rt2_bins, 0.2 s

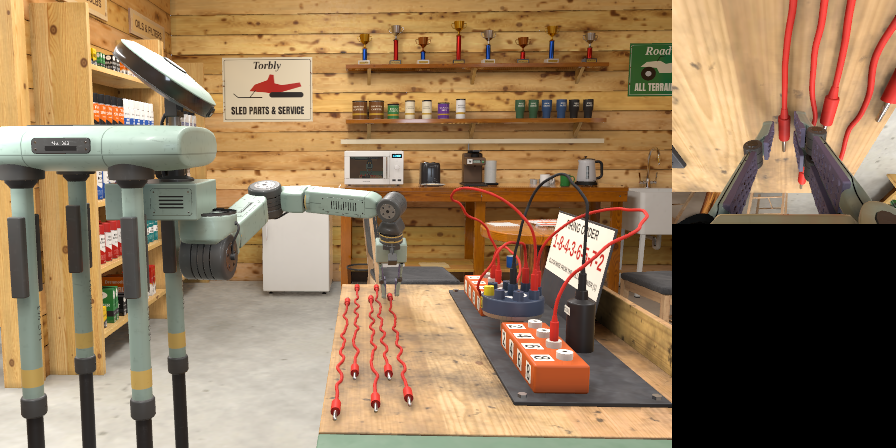R 666 302 33, 1 26 -97, -100 1 0, 24. Base. Camera 563 -1468 432, -3 99 -12, 100 3 0

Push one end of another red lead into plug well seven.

0 128 128 123 128 128 128 204 128 128 128
